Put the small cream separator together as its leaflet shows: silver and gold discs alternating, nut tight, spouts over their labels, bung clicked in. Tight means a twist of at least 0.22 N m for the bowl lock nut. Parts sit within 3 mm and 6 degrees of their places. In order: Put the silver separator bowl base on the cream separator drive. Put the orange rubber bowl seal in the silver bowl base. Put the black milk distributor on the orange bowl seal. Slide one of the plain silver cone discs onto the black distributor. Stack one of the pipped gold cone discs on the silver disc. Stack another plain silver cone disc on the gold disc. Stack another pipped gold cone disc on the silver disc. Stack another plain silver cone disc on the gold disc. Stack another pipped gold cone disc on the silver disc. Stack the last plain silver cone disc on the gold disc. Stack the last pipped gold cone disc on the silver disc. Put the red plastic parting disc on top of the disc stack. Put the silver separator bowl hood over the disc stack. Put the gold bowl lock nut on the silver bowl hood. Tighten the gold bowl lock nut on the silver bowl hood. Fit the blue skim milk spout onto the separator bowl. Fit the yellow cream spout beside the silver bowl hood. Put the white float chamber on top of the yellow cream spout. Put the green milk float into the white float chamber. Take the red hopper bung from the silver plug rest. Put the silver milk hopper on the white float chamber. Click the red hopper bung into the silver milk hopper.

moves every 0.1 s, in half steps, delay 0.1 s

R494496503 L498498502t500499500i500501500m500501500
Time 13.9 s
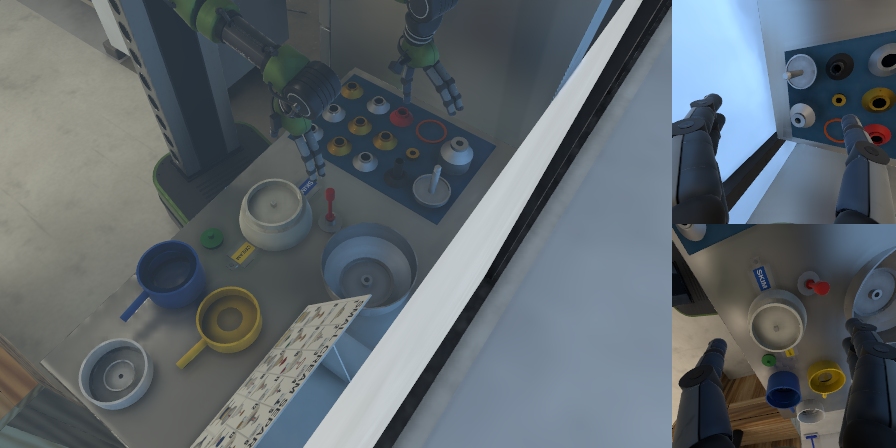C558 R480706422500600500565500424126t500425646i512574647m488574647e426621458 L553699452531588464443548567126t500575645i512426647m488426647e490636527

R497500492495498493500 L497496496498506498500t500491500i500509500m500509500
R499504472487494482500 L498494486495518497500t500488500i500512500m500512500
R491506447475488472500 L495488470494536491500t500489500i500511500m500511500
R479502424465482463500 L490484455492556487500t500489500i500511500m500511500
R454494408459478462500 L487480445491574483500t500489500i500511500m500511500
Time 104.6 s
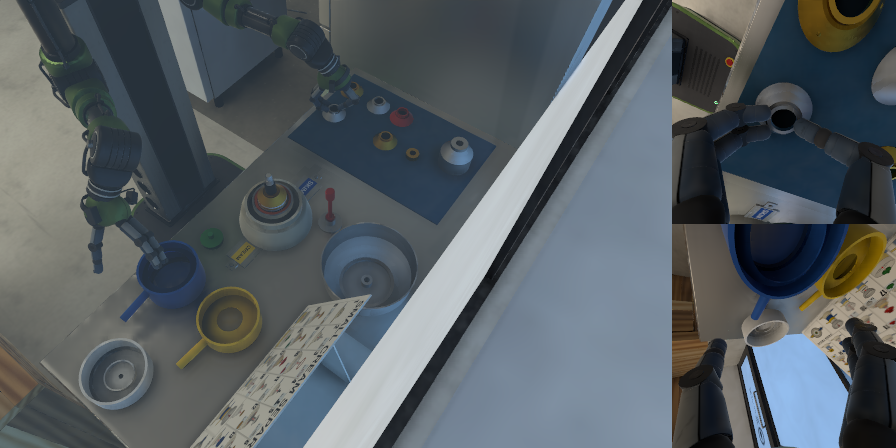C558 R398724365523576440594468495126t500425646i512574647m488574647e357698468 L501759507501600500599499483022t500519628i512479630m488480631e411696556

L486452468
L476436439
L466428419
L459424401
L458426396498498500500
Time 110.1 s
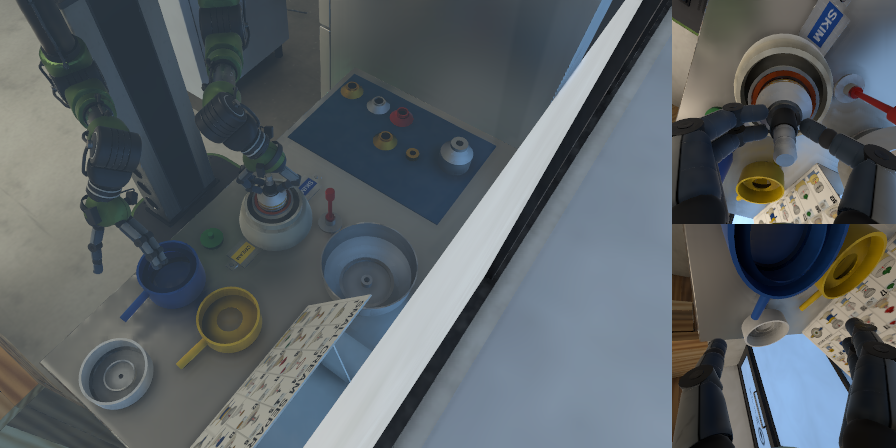C558 R398724365523576440594468495126t500425646i512574647m488574647e357698468 L465732417501600501599499485031t500524629i512476631m488477631e435690503

L510404512i500498500
L532408531
L556432553
L579474574
L594506586500502500500
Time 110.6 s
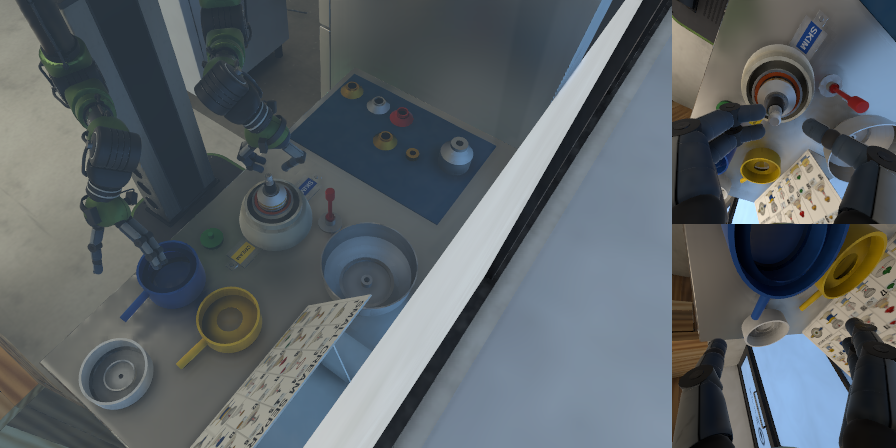C558 R398724365523576440594468495126t500425646i512574647m488574647e357698468 L471715422501600501599499485036t500527629i512474631m488474631e438690505

L598532589
L596544589
L594552588
L592558588
L592560586
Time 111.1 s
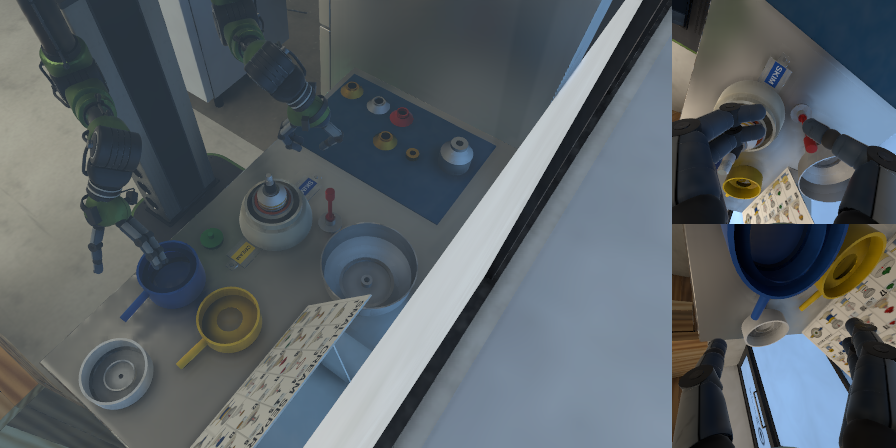C558 R398724365523576440594468495126t500425646i512574647m488574647e357698468 L492723441501600501599499485036t500527629i512474631m488474631e441695519

L592562586
L591562584498502500500
L591564584
L591562584
L590562586
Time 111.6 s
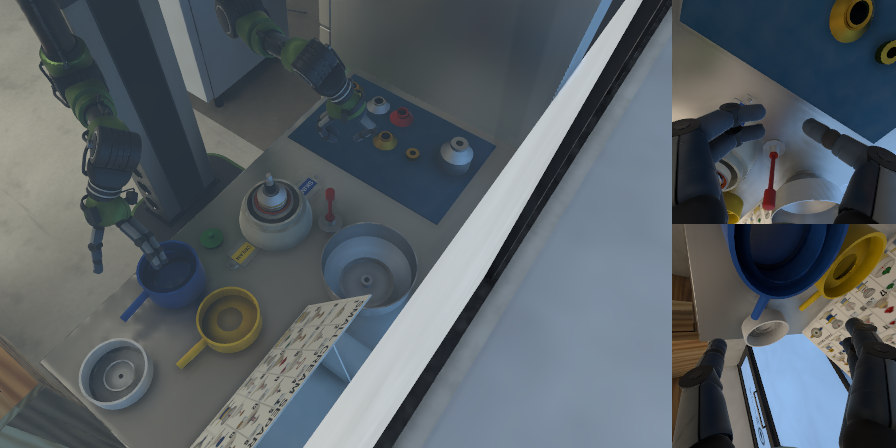C558 R398724365523576440594468495126t500425646i512574647m488574647e357698468 L512736459500600500599500484036t500527629i512474631m488474631e443697529

L589558584
L587554581
L579544572498500498500
L567534562
L551522548
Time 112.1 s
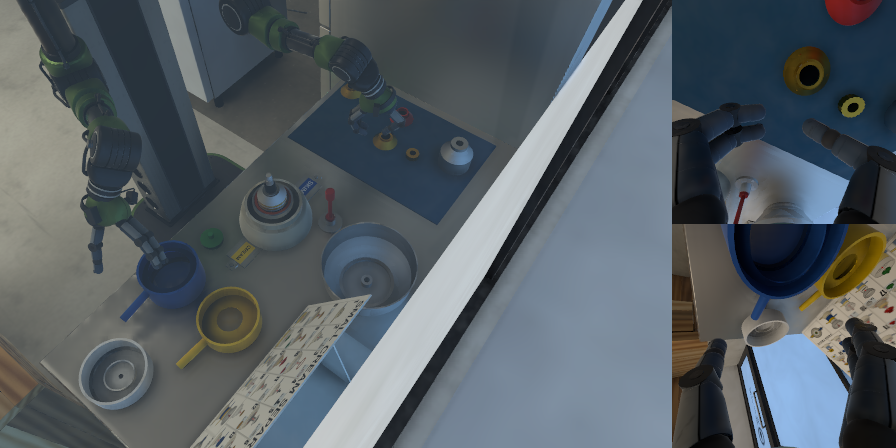C558 R398724365523576440594468495126t500425646i512574647m488574647e357698468 L531748476500600500599500484036t500527629i512474631m488474631e446697532

L534514535
L520506521
hold
hold
hold
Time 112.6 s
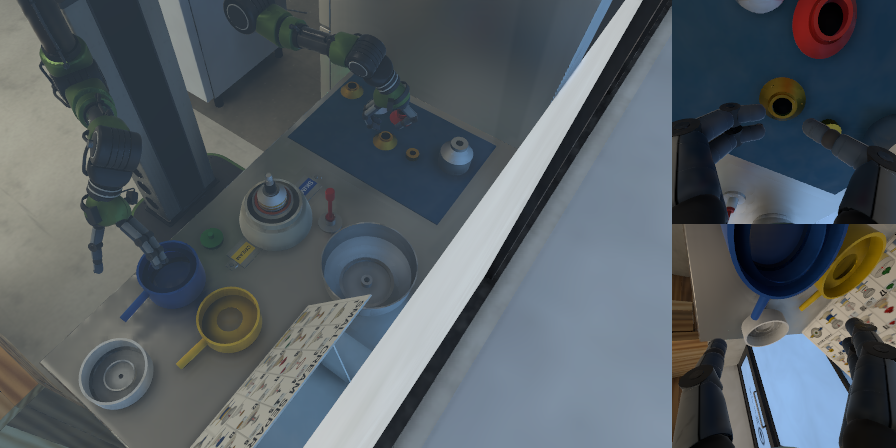C558 R398724365523576440594468495126t500425646i512574647m488574647e357698468 L537751482500600499599499484036t500527629i512474631m488474631e447697533

L498498500
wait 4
L498498500
hold
hold
L498518500
L496536501
L496548501
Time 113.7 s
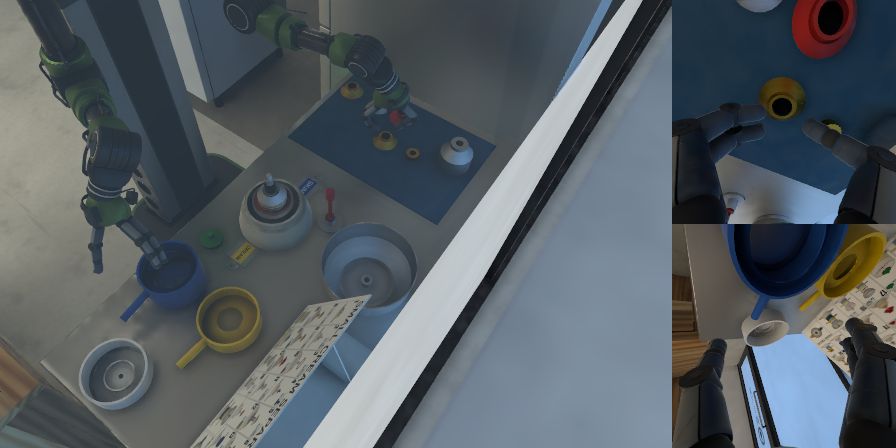C558 R398724365523576440594468495126t500425646i512574647m488574647e357698468 L537753481501600499599499484036t500527629i512474631m488474631e447697533

L498546500
L498530500
hold
hold
L498500502t500496500i500504500m500505500
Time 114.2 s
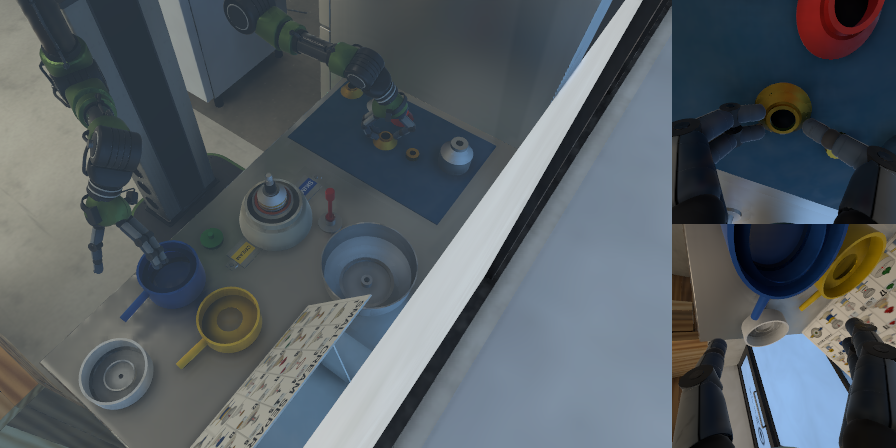C558 R398724365523576440594468495126t500425646i512574647m488574647e357698468 L536760481501600499599499484036t500527629i512474631m488474631e447697533

Lt500495500i500505500
Li500505500m500505500
Lt500495500i500505500m500505500
Lt500495500i500505500m500500499
Lt500501500i500502500
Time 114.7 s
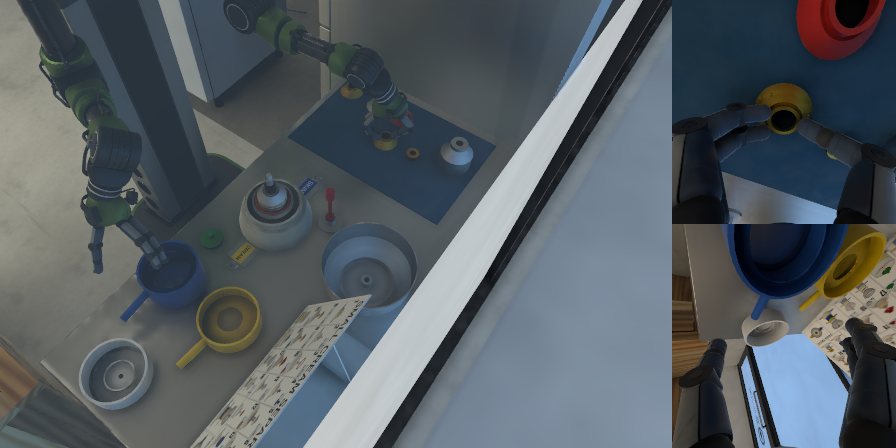C558 R398724365523576440594468495126t500425646i512574647m488574647e357698468 L536760481501600499599499484025t500521629i512479631m488480631e447697533

Lt500499499i500502499m500501499
Lt500498498i500503498m500503499
Lt500498499i500502499m500503500
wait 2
L498498500
L500496500
Lt500499500
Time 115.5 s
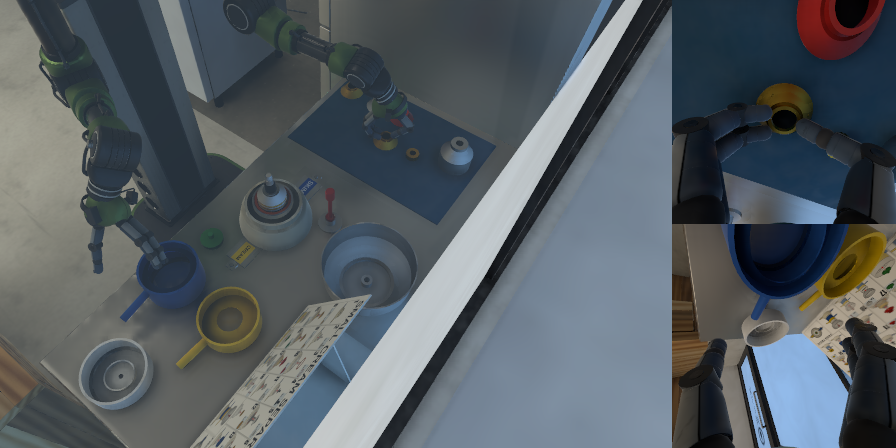C558 R398724365523576440594468495126t500425646i512574647m488574647e357698468 L536759481501600499599499484023t500520628i512480631m488481630e447697533

Li500502499
Lt500499500m500501499
hold
hold
L498496502t500498500m500501500
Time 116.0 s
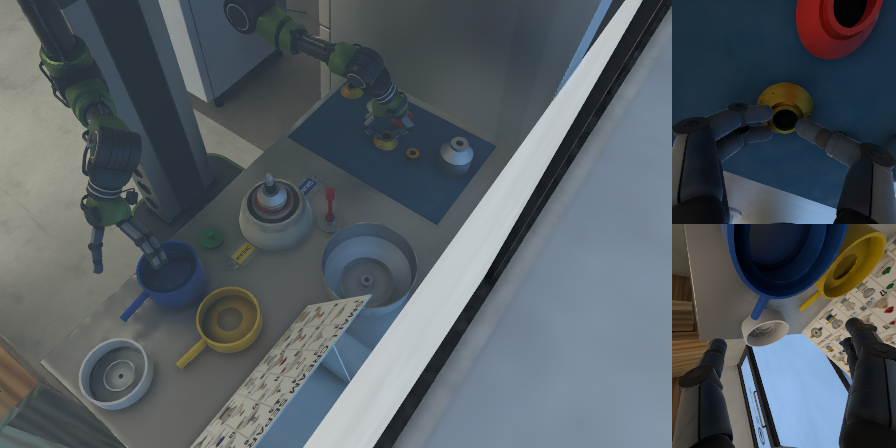C558 R398724365523576440594468495126t500425646i512574647m488574647e357698468 L537759481501600499599499484022t500520628i512481630m488481630e447697533

L496488501
L484472490
L471454474t500498499i500502499m500502500
L450438456
L433428440t500497499
